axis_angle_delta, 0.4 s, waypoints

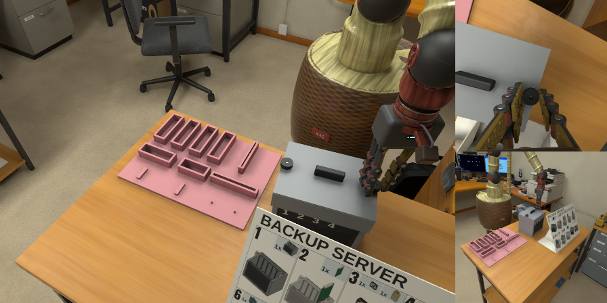R 467 230 208, 0 0 -100, -64 77 0, 24. Camera 991 269 737, -54 -43 -72, -64 77 2

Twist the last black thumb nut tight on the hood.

position: 0.1 0.0 0.1; rotation: -0.06 0.06 -1.00 0.8; gripper: 3.5
